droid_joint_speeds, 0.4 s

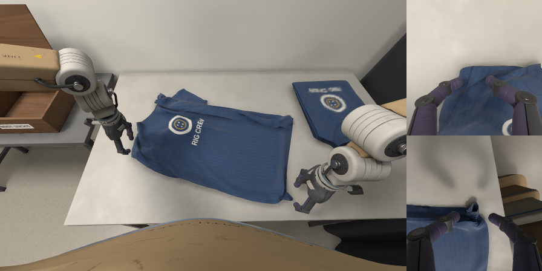R joints 95 44 -127 141 -65 -24 19, 215 -287 67, 0 0 -100, -95 30 0, 45, tips 0 -31 146, 0 30 147. L joints 96 31 -122 96 -61 1 -26, 395 269 61, 0 0 -100, 100 0 0, 35, tips 0 26 146, 0 -26 146. Torso joints 543. Base. Head 0 57. Camera 89 0 598, 54 0 -84, 0 -100 0

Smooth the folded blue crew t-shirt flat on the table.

[-0.16, -0.02, -0.02, -0.14, 0.08, -0.12, -0.13, 0.65, 0.000, 0.000, 0.000, 0.000, 0.000, 0.000, -0.09, -0.04, -0.05, -0.09, 0.09, -0.03, -0.04, 0.72, 0.000, 0.000, 0.000, 0.000, 0.000, 0.000, 0.012, 0.000, 0.000, 0.000, 0.00, 0.00]
